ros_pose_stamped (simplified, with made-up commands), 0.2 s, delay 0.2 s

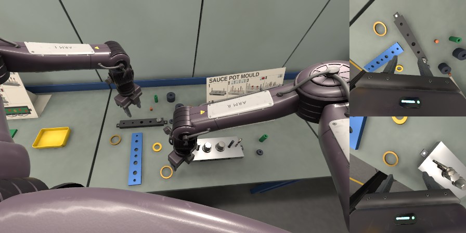R 339 34 965, 0 0 -100, 85 -53 0, 81. L 507 300 1032, 0 0 -100, 93 -37 0, 56. Base. Camera 128 19 1580, 57 12 -81, 21 -98 0
right_pose: {position: {x: 0.3395, y: 0.0342, z: 0.9646}, orientation: {x: 0.874, y: 0.486, z: -0.001, w: 0.001}}
right_gripper: {position: 0.0810}
left_pose: {position: {x: 0.5075, y: 0.3002, z: 1.0322}, orientation: {x: 0.826, y: 0.563, z: -0.001, w: 0.001}}
left_gripper: {position: 0.0556}
base: {forward: 0.0000, left: 0.0000, turn_left: 0.000}

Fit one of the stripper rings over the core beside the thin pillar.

right_pose: {position: {x: 0.3089, y: 0.0898, z: 0.9187}, orientation: {x: 0.853, y: 0.522, z: 0.002, w: -0.001}}
left_pose: {position: {x: 0.5078, y: 0.3012, z: 1.0319}, orientation: {x: 0.826, y: 0.563, z: 0.000, w: -0.001}}
